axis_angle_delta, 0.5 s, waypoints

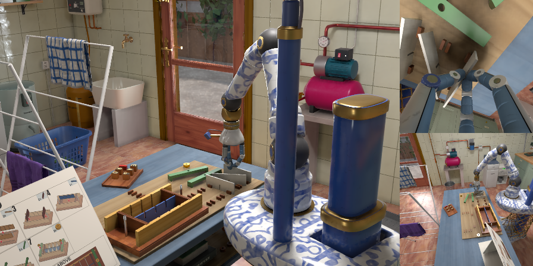R 447 -124 65, -2 1 -100, 19 -98 -1, 0, tips 0 -10 146, 6 4 145, -5 4 146. Base. Camera -812 1000 785, 75 -58 -33, -62 -78 -2

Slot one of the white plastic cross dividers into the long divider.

position: 0.0 0.6 4.8; rotation: 0.01 0.98 0.20 0.1; gripper: 1.1; thumb: 0.0 1.7 -1.0; index: -2.0 -1.2 -1.5; middle: 2.1 -1.3 -1.7
